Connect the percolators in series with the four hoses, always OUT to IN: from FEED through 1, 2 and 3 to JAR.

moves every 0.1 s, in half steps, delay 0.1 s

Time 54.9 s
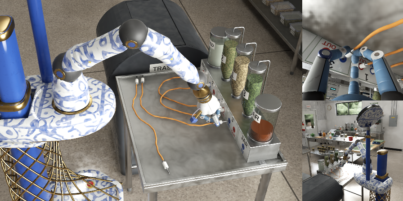C540 R574792570540591511473500596006t500486646i506507643m496510643e491679549

R521500507
R522500506
R524500506
R531498506t500530481i473481475m525478474
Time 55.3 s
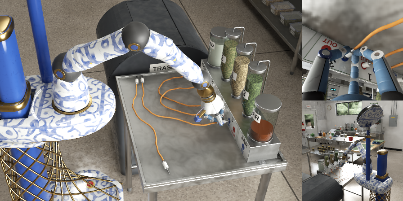C540 R578792571539591511473500596007t500486646i507507643m497510643e493681550

R531500508t500533477i470480470m528476469
R538498510t500535474i467478465m530474464
R542500511
hold
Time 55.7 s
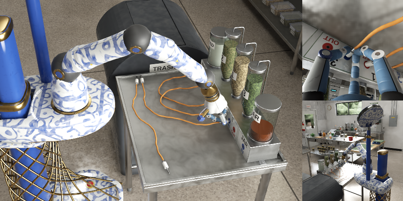C540 R582791572539592511474500596007t500487645i508507643m499510643e495684550

R521500507m528474465
hold
hold
R511500503
R501500502
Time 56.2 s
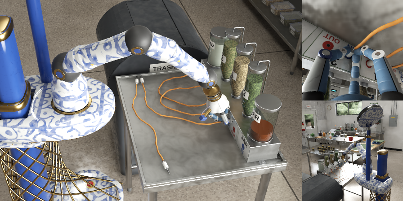C540 R583792572538592510474500597007t500487645i509507643m499510642e496685550

R496500501
R494500502
hold
R496500501500500500500
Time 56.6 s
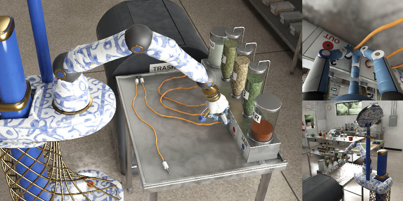C540 R582792572540591511474500596006t500487645i508507643m498510643e495684550

hold
hold
R498500501t500531478i470480470m528478469
Rt500517490i483488487m514488487
Rt500498499i503499500m494500500
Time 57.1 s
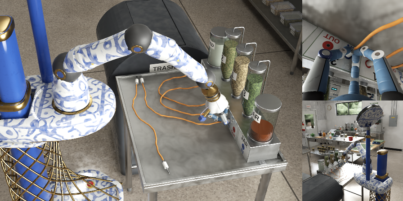C540 R582792572540591511474500597007t500487645i508507643m498510643e495684550

R496500501t500491501i511504503m485505503
R494500500t500491501i513504503
R491496496t500494502i513503504m489500503
R489488497t500496501i507502502m491501502
R482478496t500497501i503502501m490500502
